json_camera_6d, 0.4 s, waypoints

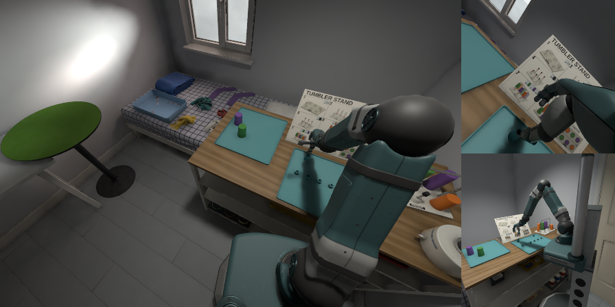R 403 -44 840, 7 46 89, 38 -83 40, 61, tips 15 9 125, 24 84 125, 7 84 125. Base. Camera 765, 0 -61 -79
{"arm": {"position": [0.403, -0.044, 0.840], "rotation": [-0.922, -0.306, 0.237, 0.379, -0.834, 0.401], "gripper": 0.061, "thumb": [0.015, 0.009, 0.125], "index": [0.024, 0.084, 0.125], "middle": [0.007, 0.084, 0.125]}, "base": [0.000, 0.000, 0.000]}

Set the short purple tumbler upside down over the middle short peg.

{"arm": {"position": [0.281, -0.115, 0.900], "rotation": [-0.986, -0.132, 0.099, 0.162, -0.887, 0.433], "gripper": 0.061, "thumb": [0.015, 0.009, 0.125], "index": [0.024, 0.084, 0.125], "middle": [0.007, 0.085, 0.125]}, "base": [0.000, 0.000, 0.000]}
